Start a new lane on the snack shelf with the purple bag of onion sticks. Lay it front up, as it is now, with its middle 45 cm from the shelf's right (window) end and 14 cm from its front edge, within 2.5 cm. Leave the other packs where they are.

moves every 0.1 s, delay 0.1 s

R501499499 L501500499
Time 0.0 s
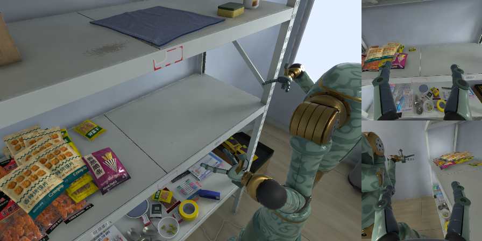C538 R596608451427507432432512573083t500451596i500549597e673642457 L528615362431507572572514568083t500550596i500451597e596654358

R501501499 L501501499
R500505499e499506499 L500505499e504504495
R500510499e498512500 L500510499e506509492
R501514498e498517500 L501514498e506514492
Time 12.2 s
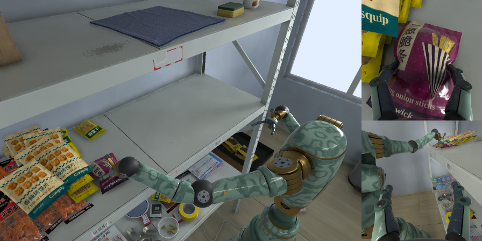C538 R596663451427507432432512573083t500450596i500549597e671699456 L435666389438567541558503581069t500543596i500463596e522652358

Lt500490500i500513500
Lt500491500i500513500
Lt500492500i500512500
Lt500491500i500511500
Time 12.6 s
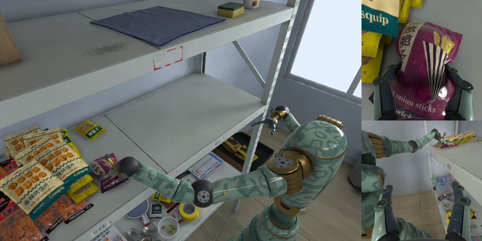C538 R596663451427507432432512573083t500450596i500549597e671699456 L435666389438567541558503581051t500534596i500472597e522652358

Lt500491500i500507500
Lt500490500
Lt500490500
Lt500490500
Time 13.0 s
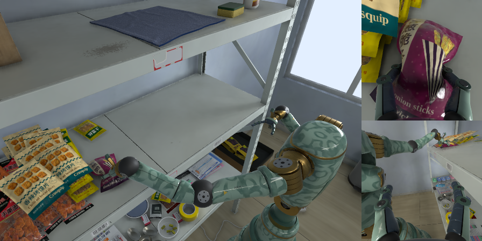C538 R596663451427507432432512573083t500450596i500549597e671699456 L435666389438567541558503581042t500528597i500474597e522652358

Lt500495500
Lt500495499
Lt500494499
hold
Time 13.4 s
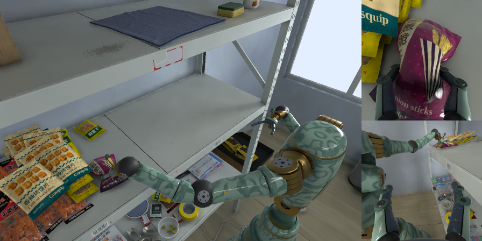C538 R596663451427507432432512573083t500450596i500549597e671699456 L435666389438567541558503581039t500524597i500474597e522652358

hold
hold
hold
Lt500498500
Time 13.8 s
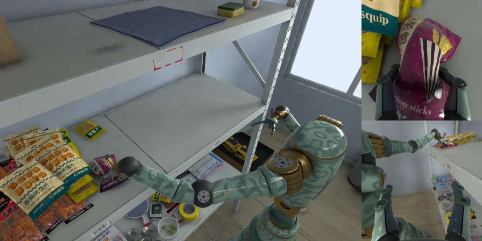C538 R596663451427507432432512573083t500450596i500549597e671699456 L435666389438567541558503581037t500522597i500474597e522652358

Li500503499
Lt500492498i500512497
Lt500486496i500520495
Lt500484495i500523493
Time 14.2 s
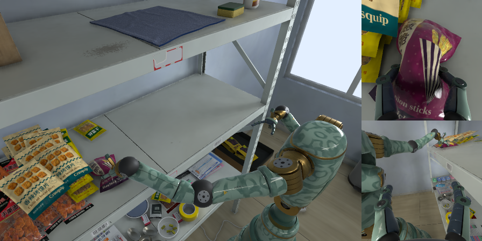C538 R596663451427507432432512573083t500450596i500549597e671699456 L435666389438567541558503581033t500521596i500477596e522652358

Lt500485495i500521493
Lt500487496i500517494
Lt500492498i500510497
Lt500495500i500505500
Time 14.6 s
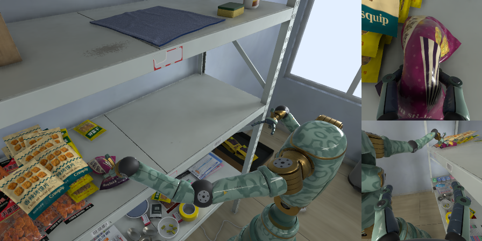C538 R596663451427507432432512573083t500450596i500549597e671699456 L435666389438567541558503581009t500510594i500490594e522652358

Lt500498500i500503500
Lt500498500i500502500
Lt500498500i500502500
Lt500498500i500502500
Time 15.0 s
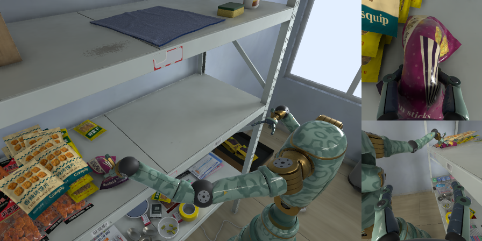C538 R596663451427507432432512573083t500450596i500549597e671699456 L435666389438567541558503581015t500512596i500486596e522652358

L503499500t500498500i500502500
L506497503
L509495505t500498499i500503499
L511493507
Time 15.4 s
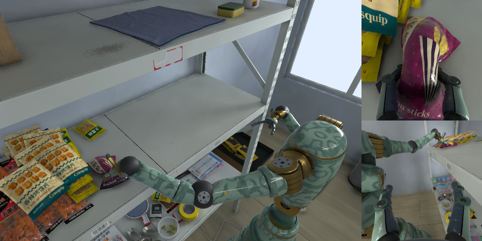C538 R596663451427507432432512573083t500450596i500549597e671699456 L436665390438567541558503582020t500514597i500483597e522653356

L513491509i500504499
L517486513
L521483516500501499500e501503499
L523481516
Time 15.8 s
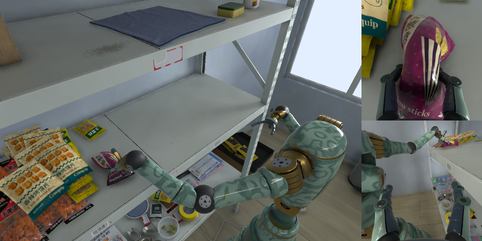C538 R596663451427507432432512573083t500450596i500549597e671699456 L442661395438567541558503581022t500514596i500482597e523655354

L522481516500501499500
L517485512500501499500
L512490508500501499500
Li500504500
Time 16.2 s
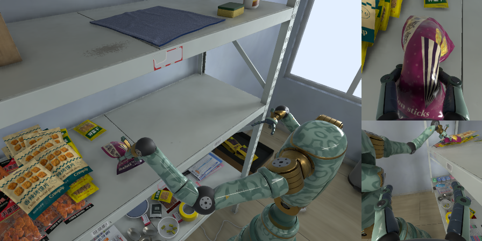C538 R596663451427507432432512573083t500450596i500549597e671699456 L450654401440568542559502581022t500515596i500482597e523654353

L503498501
Li500504499
Lt500497500
hold
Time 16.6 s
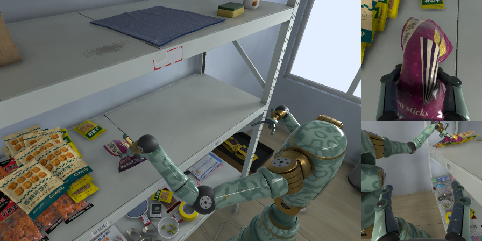C538 R596663451427507432432512573083t500450596i500549597e671699456 L450653402440568542560502580023t500515597i500481597e523654353

hold
hold
hold
hold
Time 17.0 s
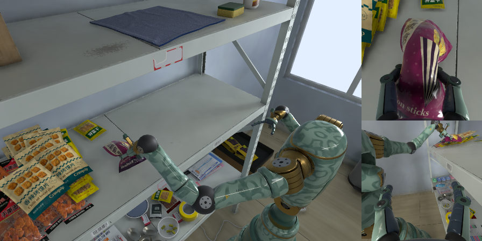C538 R596663451427507432432512573083t500450596i500549597e671699456 L450653402440568542560502580023t500515597i500481597e523654353

hold
hold
hold
hold
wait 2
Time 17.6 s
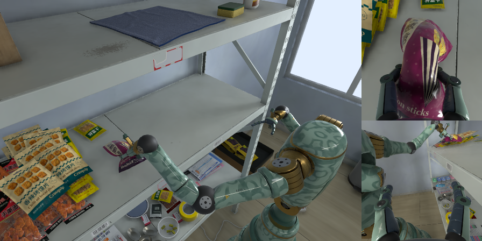C538 R596663451427507432432512573083t500450596i500549597e671699456 L450653402440568542560502580023t500515597i500481597e523654353

hold
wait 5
L507498504
L515497510
L524497517
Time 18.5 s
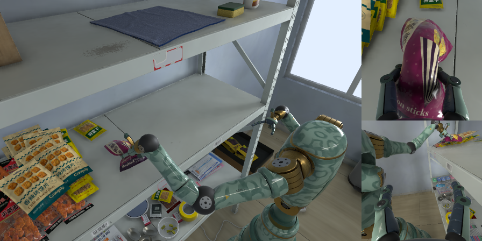C538 R596663451427507432432512573083t500450596i500549597e671699456 L453653404441568542560502580023t500515597i500481597e523655353

L530496523500500499500
L536496529
L540495532500500499500
L541496532
